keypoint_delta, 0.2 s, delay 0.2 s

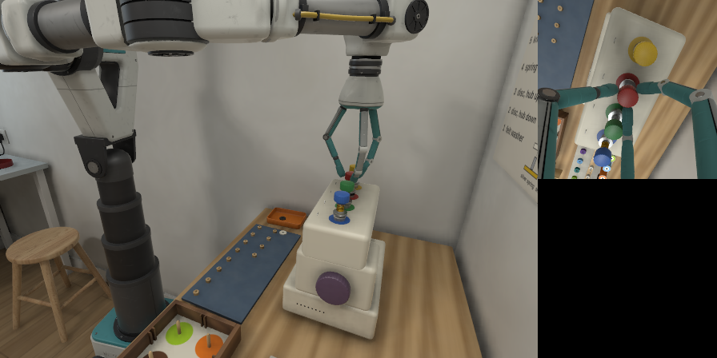R 182 216 583, 0 100 1, 83 0 -55, 28, tips 0 -20 198, 18 10 199, -17 10 199. Base. Camera 500, 0 36 93, 100 -1 0

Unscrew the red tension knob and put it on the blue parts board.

R500501500541499525459499473t500500501i501501500m498501500 B500500500
